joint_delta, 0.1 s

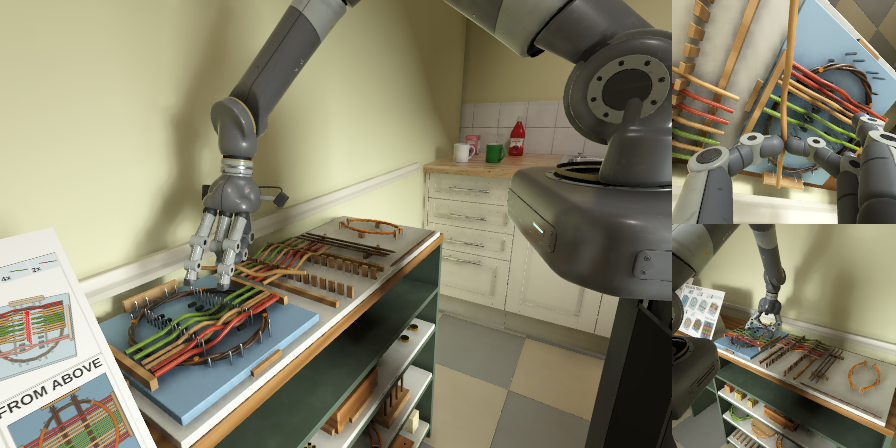R joints 28 46 20 96 -14 45 -116, 650 -70 105, 8 21 -97, -6 98 21, 0, tips 0 -13 158, 30 97 176, 0 11 160, -30 95 176. Torso joints 840. Base. Camera 309 518 390, 20 -93 -31, -98 -20 -4

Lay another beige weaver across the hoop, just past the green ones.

R485553549417412597322501t500505497i500500500m500491495r500501500 B500500500
